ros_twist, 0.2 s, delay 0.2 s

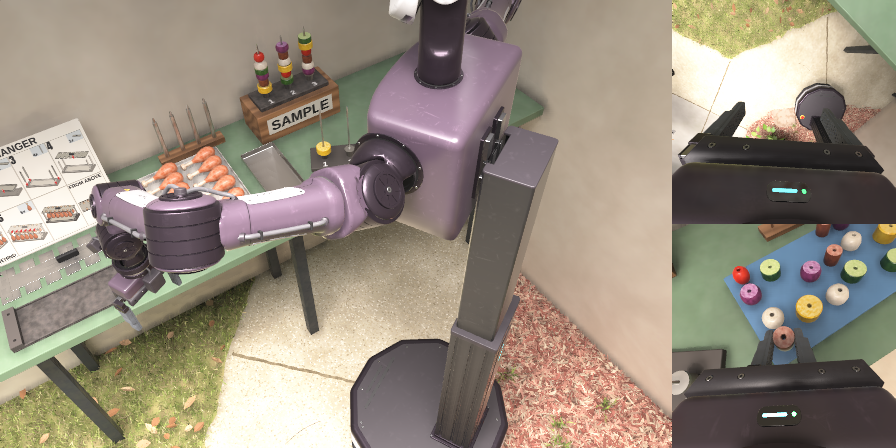R 308 -553 54, 40 -58 -71, -82 -57 1, 28. L 452 429 293, 0 0 -100, 0 -100 0, 110. Base. Camera -237 761 1245, 37 -54 -76, -86 -50 -7

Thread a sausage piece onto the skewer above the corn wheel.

right_twist: {linear: {x: 0.046, y: 0.155, z: 0.231}, angular: {x: 0.03, y: -0.03, z: 0.32}}
right_gripper: {position: 0.022}
left_twist: {linear: {x: -0.002, y: -0.001, z: 0.001}, angular: {x: 0.00, y: 0.00, z: 0.00}}
left_gripper: {position: 0.110}
cmd_vel: {linear: {x: 0.000, y: 0.000}, angular: {z: 0.00}}
